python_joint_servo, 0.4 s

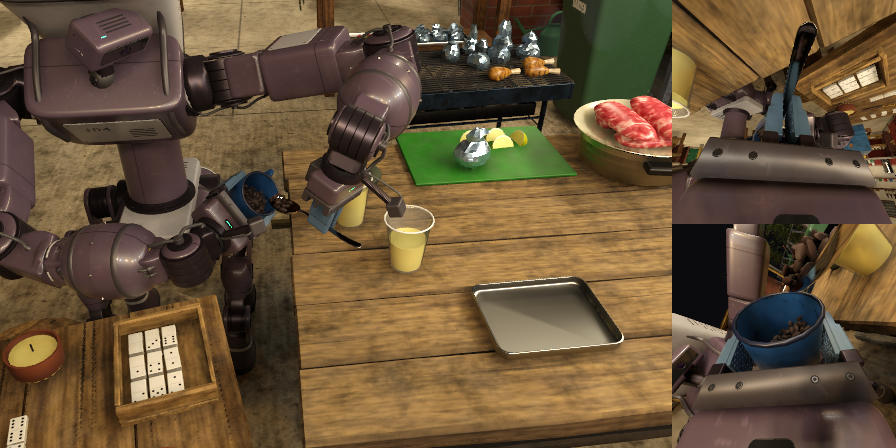R joints 115 14 -60 69 -24 69 -30, 586 286 116, -80 58 12, 26 53 -80, 77. L joints -25 116 75 93 123 -90 72, 693 406 134, -15 -30 -94, 75 -65 9, 8. Torso joints 25. Camera 1495 348 684, -82 8 -57, 11 99 -1
right.servo_j([2.015, 0.247, -1.049, 1.207, -0.417, 1.203, -0.532])
right.gripper.move(0.077)
left.servo_j([-0.434, 2.019, 1.314, 1.627, 2.151, -1.569, 1.265])
left.gripper.move(0.008)
torso.move(0.025)

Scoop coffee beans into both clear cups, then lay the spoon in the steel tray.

right.servo_j([2.023, 0.250, -1.047, 1.213, -0.417, 1.199, -0.526])
right.gripper.move(0.067)
left.servo_j([-0.435, 2.030, 1.319, 1.576, 2.148, -1.588, 1.232])
left.gripper.move(0.000)
torso.move(0.022)
